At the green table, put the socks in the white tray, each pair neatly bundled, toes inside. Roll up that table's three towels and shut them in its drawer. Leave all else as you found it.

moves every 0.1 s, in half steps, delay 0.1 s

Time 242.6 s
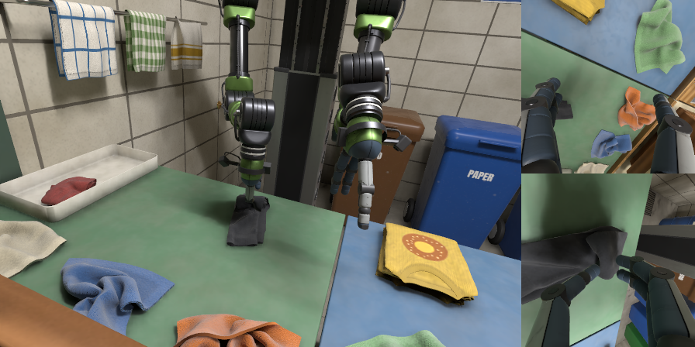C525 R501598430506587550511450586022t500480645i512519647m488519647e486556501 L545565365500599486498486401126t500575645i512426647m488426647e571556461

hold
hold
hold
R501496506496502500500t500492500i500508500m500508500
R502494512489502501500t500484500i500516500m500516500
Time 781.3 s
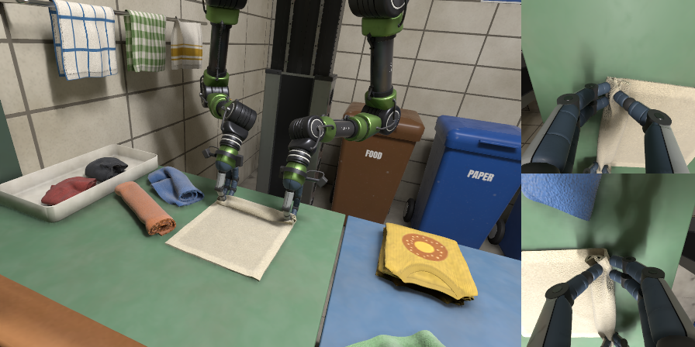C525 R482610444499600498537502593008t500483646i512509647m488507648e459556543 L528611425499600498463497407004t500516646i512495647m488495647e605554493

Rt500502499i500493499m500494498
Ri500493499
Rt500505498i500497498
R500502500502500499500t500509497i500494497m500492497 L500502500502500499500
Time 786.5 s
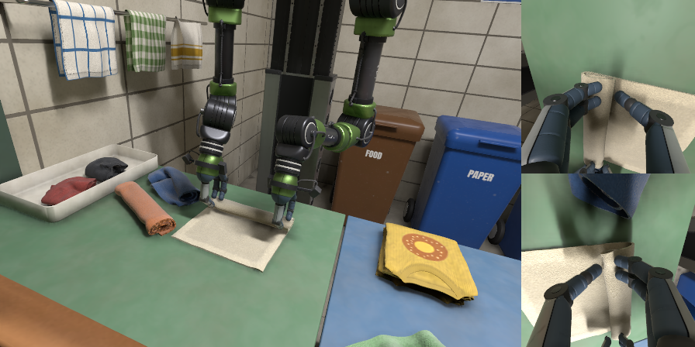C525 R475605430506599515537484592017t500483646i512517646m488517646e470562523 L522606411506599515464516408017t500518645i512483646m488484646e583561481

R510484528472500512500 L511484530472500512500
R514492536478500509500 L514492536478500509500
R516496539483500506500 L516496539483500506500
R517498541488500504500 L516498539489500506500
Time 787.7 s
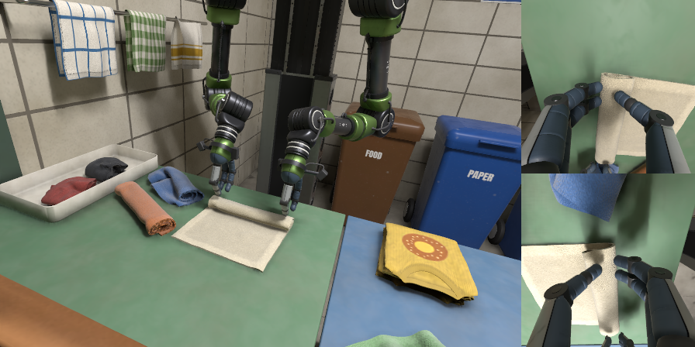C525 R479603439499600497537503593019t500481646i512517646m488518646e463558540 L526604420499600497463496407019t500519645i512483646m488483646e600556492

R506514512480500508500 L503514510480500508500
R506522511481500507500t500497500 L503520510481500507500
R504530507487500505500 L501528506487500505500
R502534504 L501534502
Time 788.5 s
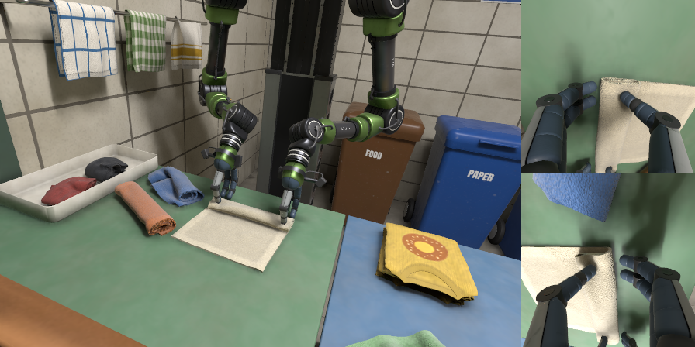C525 R480611441495599485537516592033t500475645i512524646m488524646e457555545 L526611421494599485464484408032t500525645i512476646m488476646e607553493

Lt500501501
R500504500
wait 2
R499500498t500504500i500495500m500495500 L499502498t500495500i500505500m500504500
R498498496503500501500 L498500496502500499500
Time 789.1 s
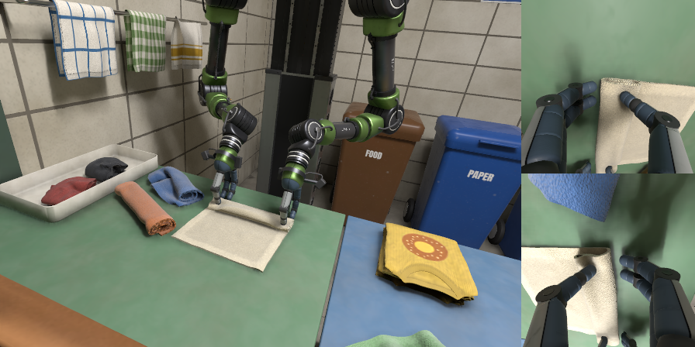C525 R480611441494599485537516591033t500474645i512524646m488524646e457555545 L526612421494599485464484408032t500525645i512476646m488476646e607553493

R497498495504500500500t500504500 L497500495504500498500m500504500
R497498495t500504500i500495500m500495500 L499498494t500495500i500505500m500504500
R498498496505500497500t500504500i500495500m500495500 L500498496506500499500t500495500i500505500m500504500
R498498496505500497500t500504500 L499498498506500499500t500495500i500505500m500504500
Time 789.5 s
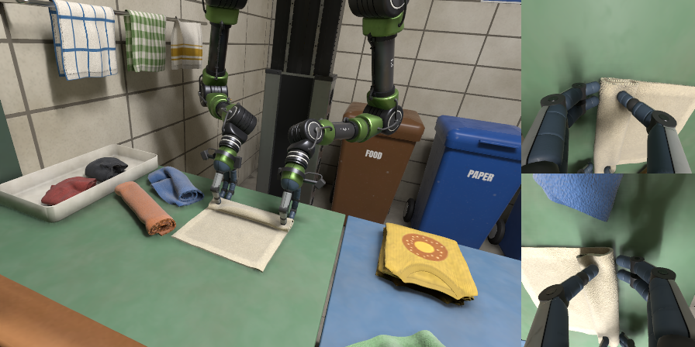C525 R479611440494599486537515592023t500479645i512518646m488518646e458556544 L525611420495599486464485408022t500520645i512482647m488481646e605554493

R499498498507500496500t500504500i500495500m500495500 L499498498508500498500t500495500i500505500m500504500
R499498498509500495500t500504500i500495500m500495500 L499498498509500495500t500495500i500505500m500504500
R499498498512498496500t500504500i500495500m500495500 L501498497511500494500t500495500i500505500m500505500
R498496496513498495500t500505500i500495500m500495500 L499498498512502494500t500499500i500506500m500505500
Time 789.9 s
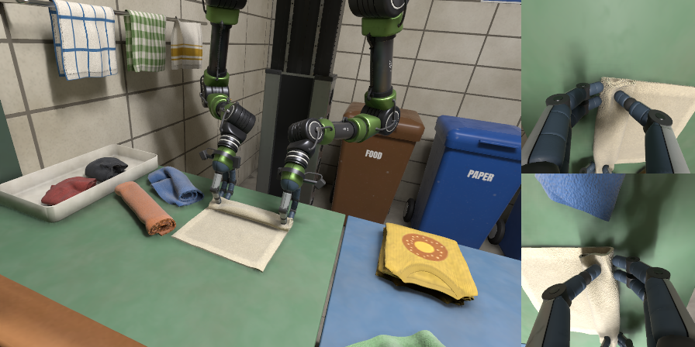C525 R479610439496599490537511592014t500482645i512513647m488513647e460557543 L525611420496599490464489407014t500517646i512486647m488485647e603555493

R498498496513500495500t500505500i500495500m500495500 L499500498515502494500i500506499m500505500
R499498498512500496500t500505500i500495500m500495500 L499500498513500495500i500507499m500506500
Rt500506500i500494500m500494500 Lt500499499i500507499m500506499
R500500500505500497500t500501499i500493499m500494499 L501502502505500497500i500507499m500506499
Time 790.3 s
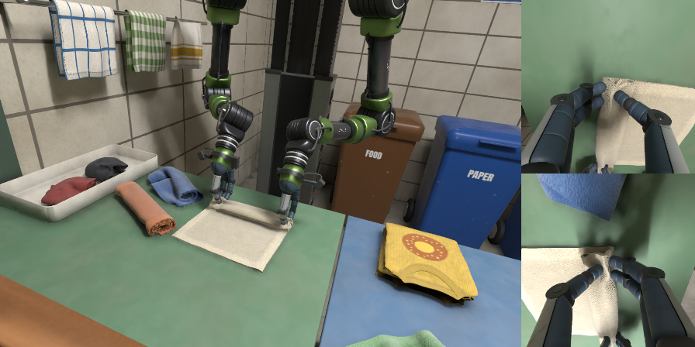C525 R479610439499600497537504593007t500485646i512510648m488509647e463558540 L525610419498600497463496407011t500517646i512490647m488489647e599556492

Rt500501499i500492499m500493499 Li500507499m500507499
Ri500492499m500493499 Li500507499
R500502500500500500500i500495498m500496499 Lt500499500i500507499m500506500
Rt500508498i500494497m500495498 L502502499m500506500
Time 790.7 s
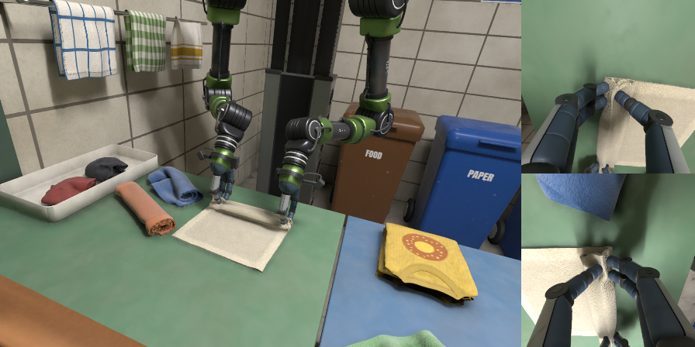C525 R479610439500600498537502593005t500483646i512506648m488505648e463558539 L525610419499600498463498407007t500518646i512494648m488493647e599556491

Rt500512496i500491495m500493496 Lt500497499i500504498m500503498
Rt500515494i500489495m500490495 Lt500492497i500508496m500506496
Lt500488496i500510495m500509495
Rm500491496 Lt500487496i500511495m500510496
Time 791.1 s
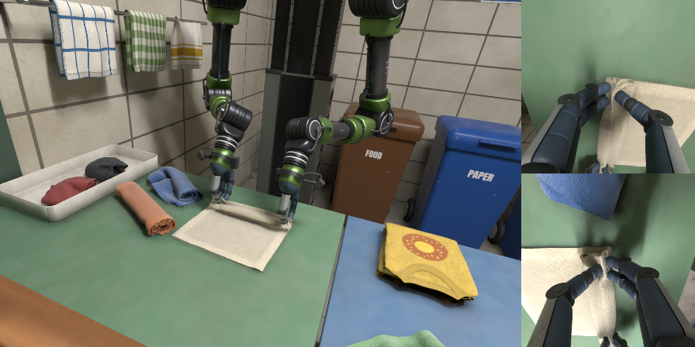C525 R479610439500600498537502593003t500485646i512505648m488505647e463558539 L525610419499600498463498407004t500517645i512496647m488495647e599557492

R499500503 L501502502502500499500
R499500503504500498500 L501502502504500498500t500489496
R499498503507500496500 L503500501507500496500
R498494501512500496500 L503498501512500496500
R498490501517500494500 L503494501517500494500
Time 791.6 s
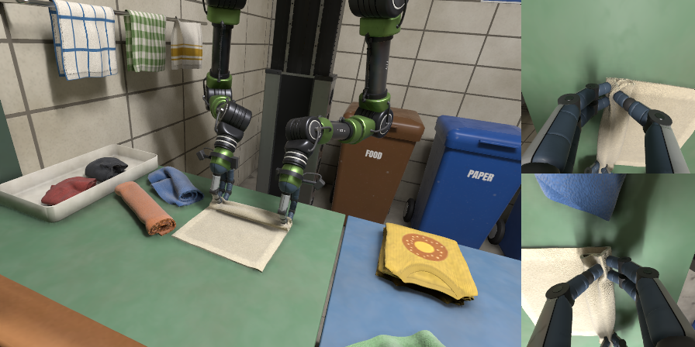C525 R479610439501600500537500593003t500485646i512505648m488504647e464558538 L525610419500600500463500407003t500516645i512496647m488496647e597557491

R498488501523500493500 L503490501522500491500
R498486501528500490500 L504486498529500487500
R496486502532500488500 L503484496534500487500
R496484500536500486500 L501484497537500485500
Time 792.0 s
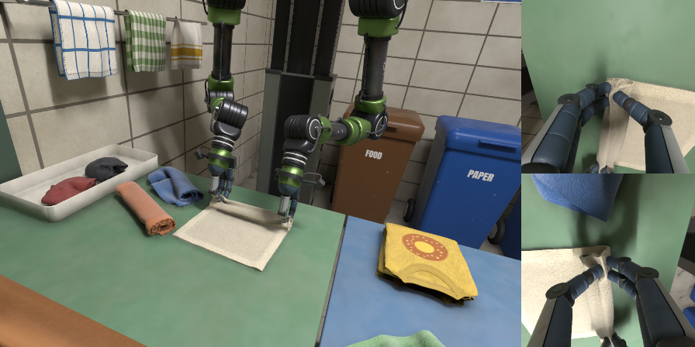C525 R479608439505599513537486592002t500485645i512505647m488505647e467560532 L526608419505599512463513408002t500515645i512496647m488496647e590559487

R496484497539500484500 L500484496539500484500
R496484497541500483500 L498484496541500483500
R496486497541500483500 L499486494541500483500
R496488497539500484500 L499488494541500483500
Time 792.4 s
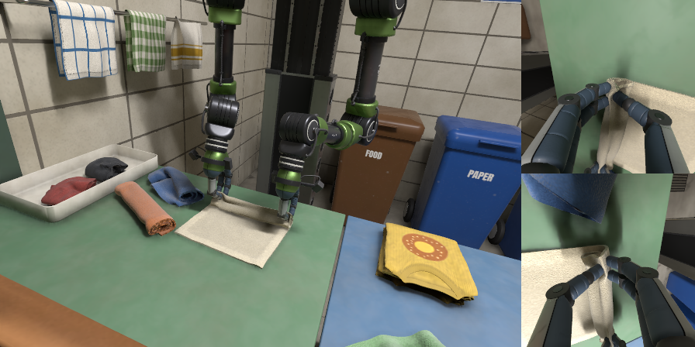C525 R479605440514593533534464587002t500486645i512505647m488505647e470562519 L526606419513593534466536413002t500515645i512496647m488496647e580562478

R495492496542500485500 L499492494541500483500
R495496496544500484500 L499496494541500483500
R495500496545500483500 L496498493543500482500
R495504494545500483500 L495502491544500482500
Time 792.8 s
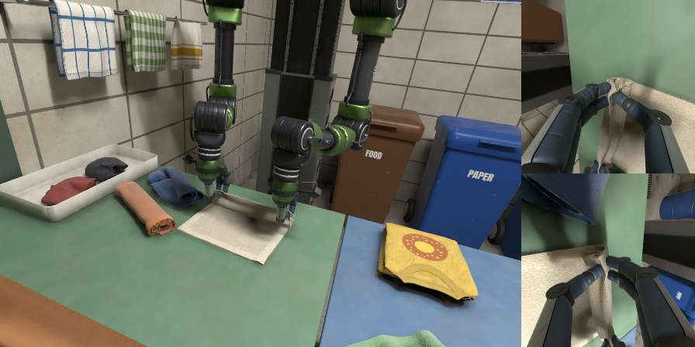C525 R478604439522581554530442576002t500486645i512504647m488505647e471562506 L525605419521582554470558424001t500514644i512496648m488496647e571562468

R495506494545500483500 L495504491544500482500
R494506492539500484500 L494506489541500483500
R493506490532500488500 L495506487534500487500
R490504485522500491500 L493504481522500491500
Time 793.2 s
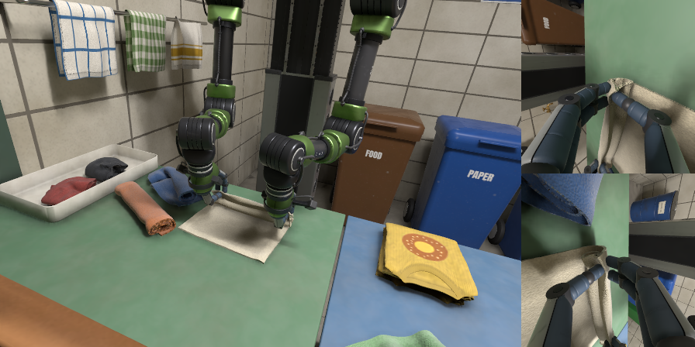C525 R478605438529564571523423560001t500486645i512504647m488505647e470561494 L524605417528564571476577440001t500514644i512496648m488496647e563561457

R489504479515500494500 L490504476515500494500
R485504472 L487504471
R483504468 L485504467
R483504466496500502500 L484502465496500500500
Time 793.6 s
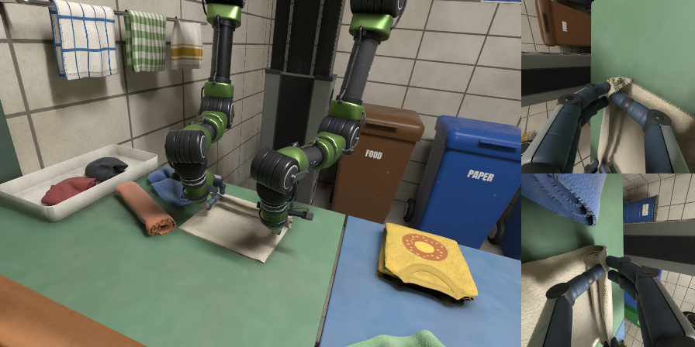C525 R476605435531556577520417553001t500486645i512504647m488505647e469559487 L523606413530556577479583448001t500514644i512496648m488496647e559559450

R484504470491500505500 L485504467490500503500
R487508471482500509500 L487506471480500506500
R490512476474500511500 L491510478473500509500
R494512485471500513500 L494510485470500511500
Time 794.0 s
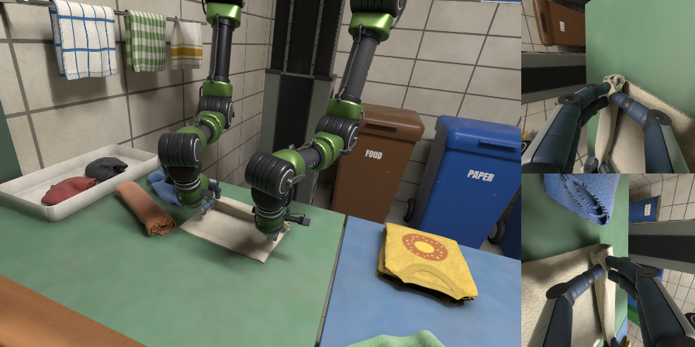C525 R473606429529561574522421557001t500486645i512504647m488505647e468559485 L520607408529561574477579444001t500514644i512496648m488496647e558558448

R496510493472502512500 L498510492472500510500
R499508498476502510500 L498508496476500510500
R500506500481500507500 L500506500481500507500
hold
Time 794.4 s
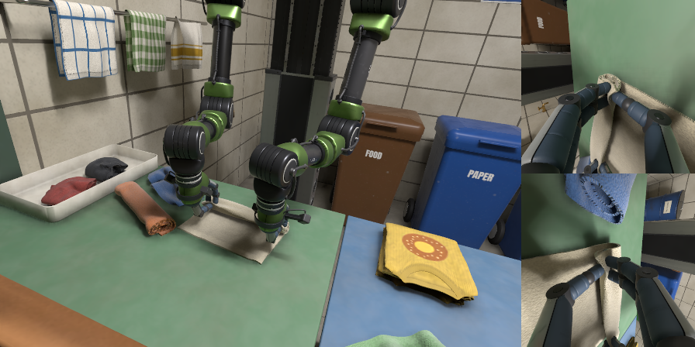C525 R473608427526572564527431567001t500486645i512504647m488505647e469560490 L520608406525572564473569433001t500514644i512496647m488496647e561560453

R501502502493500504500 L501502502492500502500
R501502502
hold
hold
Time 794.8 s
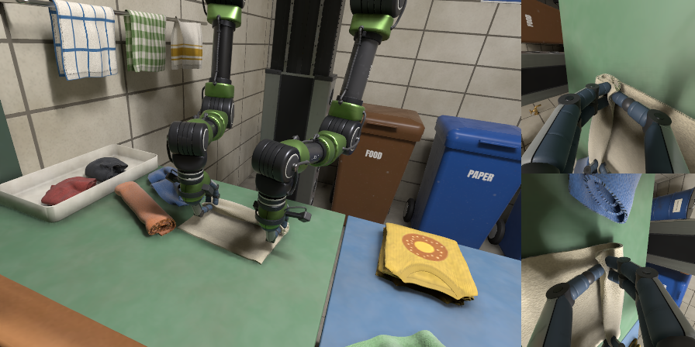C525 R473608427525575561528434570001t500486645i512504647m488505647e469560492 L519609406525575561472566430001t500514644i512496647m488496647e562560454

L500500500
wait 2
R499498503502500499500
R499496503504500498500 L501500502
R500496504506500499500
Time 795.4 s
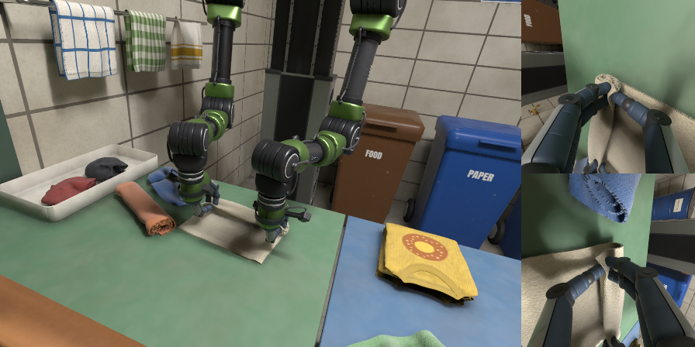C525 R473608427525575561527434570001t500486645i512504647m488505647e469560491 L519609406524575561472566430001t500514644i512496647m488496647e561560454

R501496506508500498500
R503498510
R502500512
R503502514498500501500
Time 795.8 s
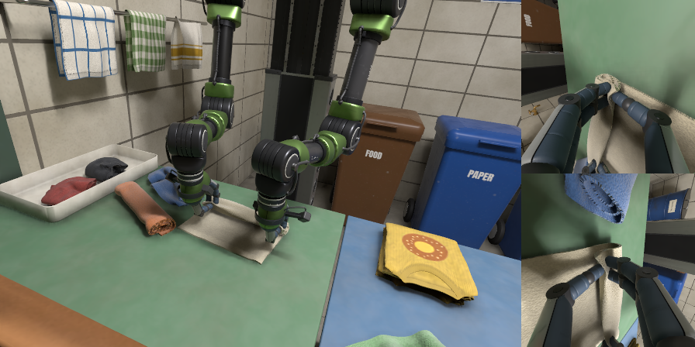C525 R473608428526572564527431567001t500486645i512504647m488505647e469560490 L519609406524575561472566430001t500514644i512496647m488496647e561560454

R503504514495500503500
R502504512
hold
hold
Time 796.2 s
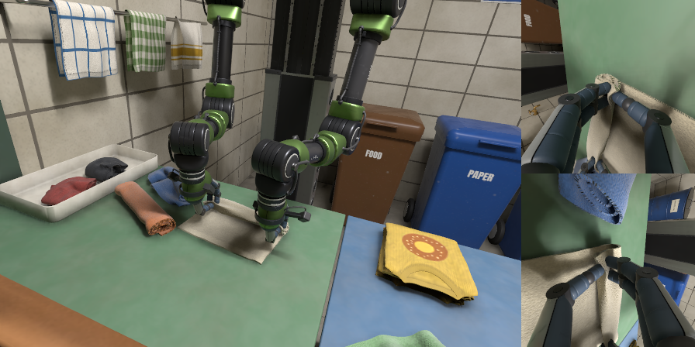C525 R473608430525574562528433569001t500486645i512504647m488505647e470561493 L519609406524575561472566430001t500514644i512496647m488496647e561560454

hold
R499504503493500504500i500491496 L500502500495500503500m500509496
R498504501485500506500t500508497i500497497m500497497 L499502498487500505500t500494498i500504497m500503497
R499504498474500511500t500501499i500506499m500506499 L498504496476500510500t500499500i500495499m500494499
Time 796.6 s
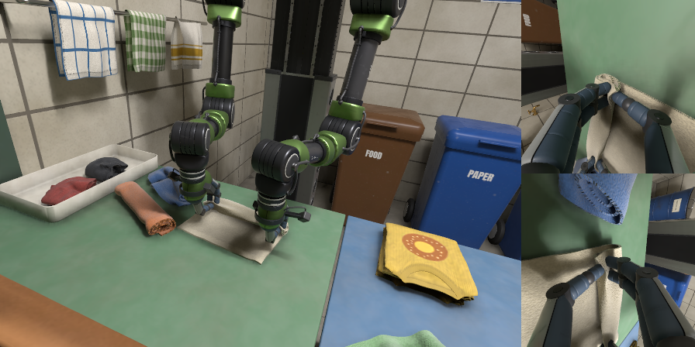C525 R473609429524576560528435571002t500486645i512504647m488505647e470561495 L519609406524577559471564429002t500514645i512496647m488495647e562560455

R498502496466500513500t500497500i500511499m500511500 L498504496468500512500t500503501i500489499m500489499
R497502495461500516500i500511500m500510501 L497502495463500515500i500489500m500490500
R498498492457500518500t500496501i500509500m500509501 L496498493459500517500i500490500m500491500
R497492490457500518500t500499500i500506500m500506500 L495492491457500518500i500492500m500494500
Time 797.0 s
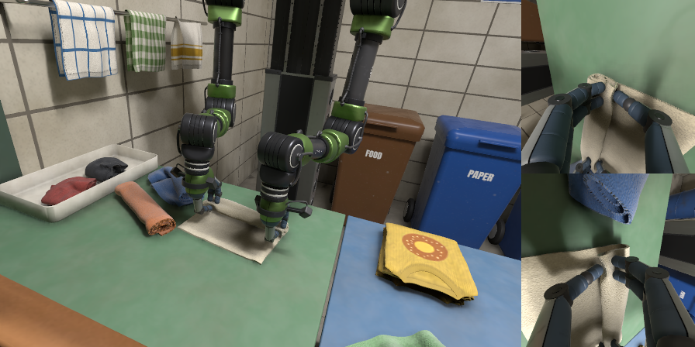C525 R473609428517588544533453582015t500483645i512516646m488515647e471562504 L518610404517588543467547418015t500517645i512485647m488484647e567562463

R497484490457500518500i500504500m500504500 L495484491457500518500m500496500
R498472496456500516500 L498472496457498518500
R502464504458500515500i500499500 L500464504459500517500t500497499i500502499m500502499
R504464512463500515500i500497500m500499500 L504464512463500515500t500493497i500507498m500506498
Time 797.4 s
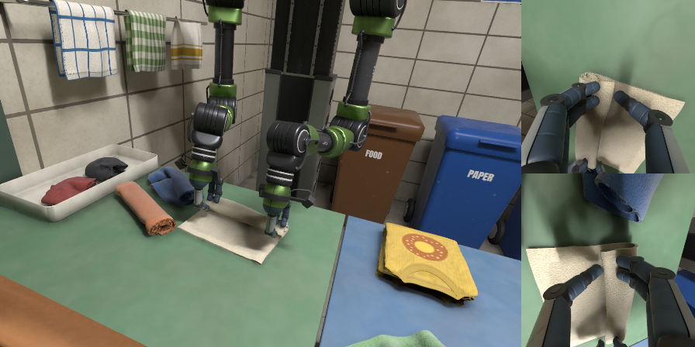C525 R472606426509597521536477590019t500483645i512519646m488519647e471562515 L517607403508597521464523410019t500517645i512480646m488481646e574562472

R506470517468500512500m500497500 L507470519468500512500t500501500i500502500m500503500
R510482524472500512500 L510482524472500510500t500499500m500500501
R510490528478500509500 L512490528478500509500t500496499i500501500m500502500
R514496536481500507500i500499500 L514496536481500507500t500500501i500500501m500500501
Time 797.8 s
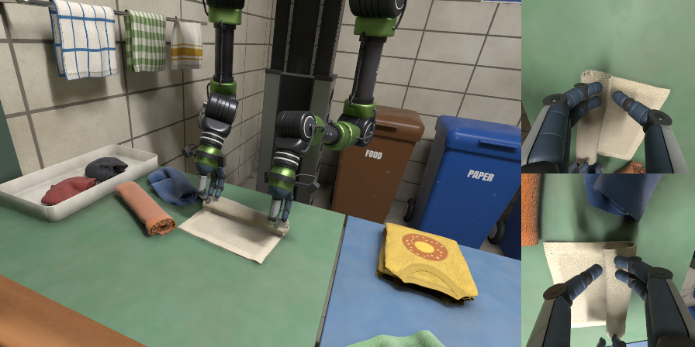C525 R473603429502600505537495593016t500483645i512517646m488516647e469561527 L519603406502600505463505407013t500513644i512483646m488484646e583561481

R516498539485500506500 L516498539485500506500t500504501
R516498539 L516498539i500500501
R513500534495500503500 L512498532495500503500
L508500520
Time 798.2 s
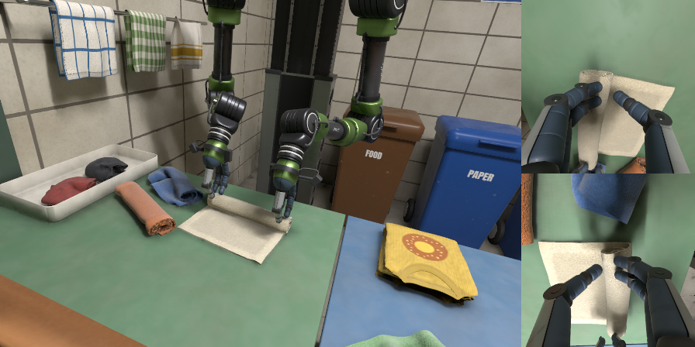C525 R475602435499600498537502593016t500483645i512516646m488516647e466559536 L521603411499600498463498407016t500517645i512484647m488484647e591559486

hold
R502500504 L502500504
hold
hold
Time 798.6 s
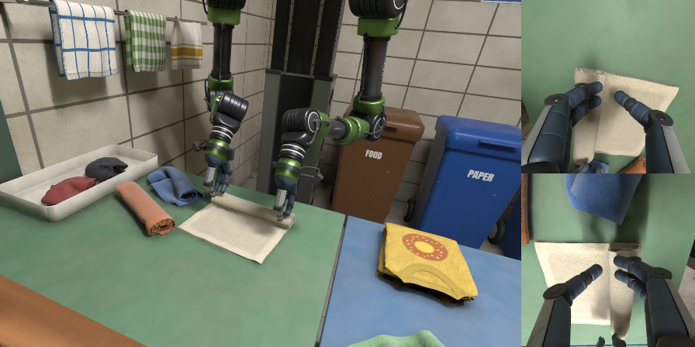C525 R476602436499600498537502593016t500483645i512516646m488516647e465559537 L521603412499600498463498407017t500517645i512484647m488484647e592559487

hold
Rt500498500i500501500m500501500 Lt500501500i500499500m500499500
R504500507497500499500t500491500i500509500m500509500 L504500507498500501500t500509500i500491500m500491500
R507500514496500500500 L506500515496500502500
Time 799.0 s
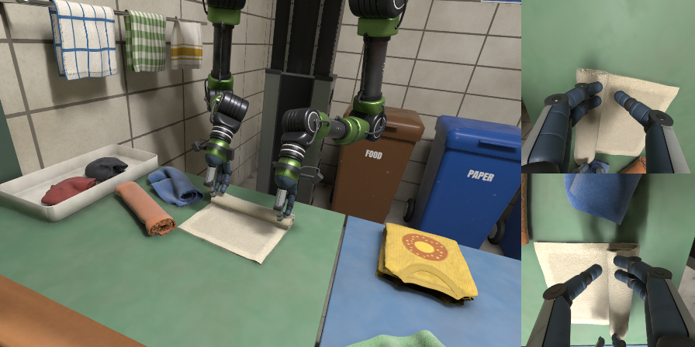C525 R476602436499600498537503593020t500481645i512518646m488518647e465559537 L521603413499600498463497407020t500519645i512482647m488482647e592559488

R515500528492500502500 L513500529493500504500
R522500538489500506500 L518500544488500504500
R526500545486500507500 L521500550485500506500
R526502545485498506500 L521502550485500506500
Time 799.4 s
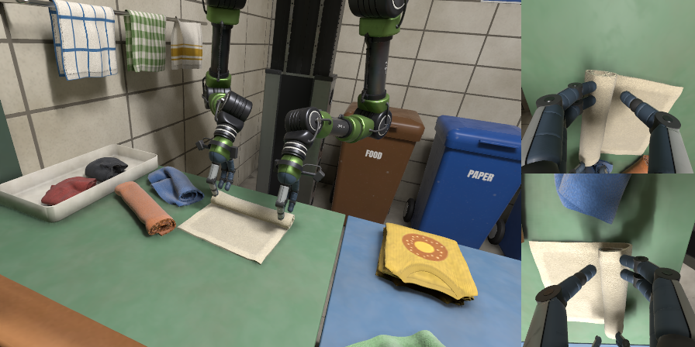C525 R479603441497600492537508592033t500474645i512525646m488525647e460556543 L524603418497600492463492407034t500526645i512475647m488475647e600556491

R521502536487498505500 L517504541488500506500
R514506527490500503500 L513506529491500505500
R508514516493500504500 L506514517493500504500
R504524507495500503500 L504522507495500503500
